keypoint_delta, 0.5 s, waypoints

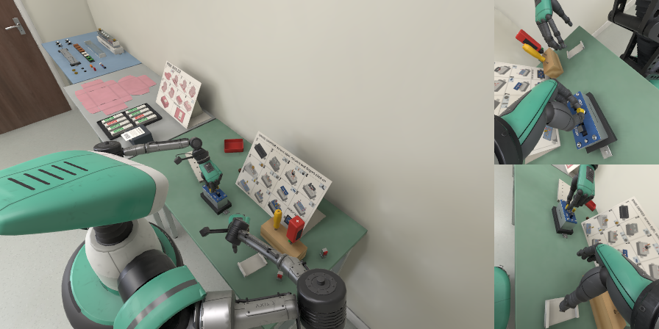R -53 903 547, 1 100 1, -2 -1 100, 96, tips 15 -12 123, 21 106 124, 4 106 125, -13 107 122, -28 104 102. L -172 930 799, -2 100 2, -64 -3 77, 1, tips 15 -35 124, 16 -57 125, 7 -45 63, -10 -42 56, -22 -42 51. Base. Camera 1036, -1 70 72, 100 1 0

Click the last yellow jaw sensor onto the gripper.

R500500500t500500500i500500500m500500500r500500500l500500500 L500508500503501496497501503t501491497i502508497m500500500r500500500l501501500 B500500500
